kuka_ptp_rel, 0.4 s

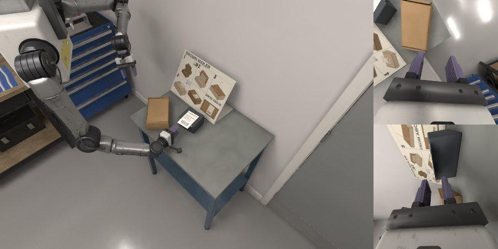R joints 5 14 3 65 113 -49 -24, 524 -267 927, 76 64 -11, -4 -12 -99, 26. L joints 77 33 -106 131 58 -58 0, 338 27 1135, 6 -39 -92, -96 22 -15, 50. Torso joints 584. Base. Camera 412 -1005 1949, 14 59 -79, 97 -25 -1

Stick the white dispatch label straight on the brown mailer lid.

R: PTP_REL {A1 3.75, A2 -3.10, A3 3.23, A4 -7.18, A5 4.22, A6 -3.46, A7 -4.74}
L: PTP_REL {A1 -0.06, A2 -0.05, A3 -0.01, A4 0.05, A5 -0.09, A6 -0.03, A7 0.12}
